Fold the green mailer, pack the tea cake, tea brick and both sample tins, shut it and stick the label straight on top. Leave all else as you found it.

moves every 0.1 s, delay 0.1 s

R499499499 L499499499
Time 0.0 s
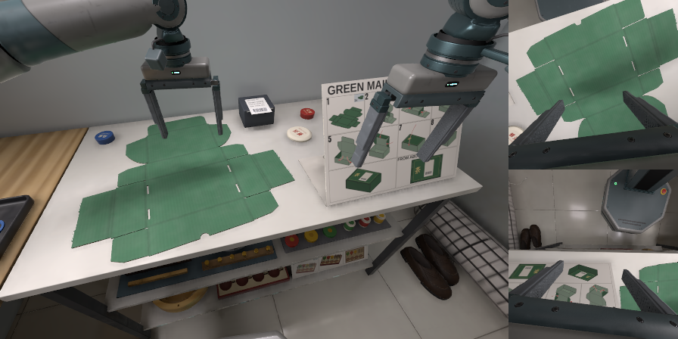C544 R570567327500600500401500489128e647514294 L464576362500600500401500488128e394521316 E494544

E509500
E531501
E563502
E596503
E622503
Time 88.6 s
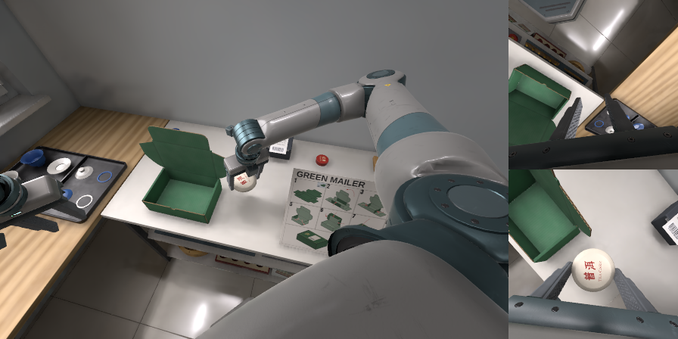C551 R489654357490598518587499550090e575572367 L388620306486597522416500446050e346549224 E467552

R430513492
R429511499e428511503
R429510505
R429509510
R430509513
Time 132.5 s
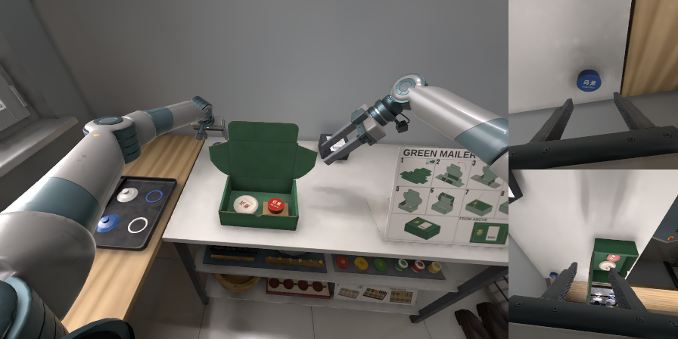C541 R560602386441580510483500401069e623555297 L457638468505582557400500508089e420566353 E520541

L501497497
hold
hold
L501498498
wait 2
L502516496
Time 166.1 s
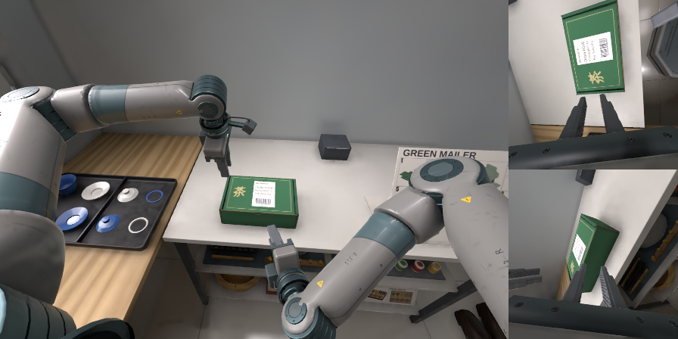C541 R516631333486543589517590459030e590565312 L481606373502597525492525404030e396546344 E520541

done
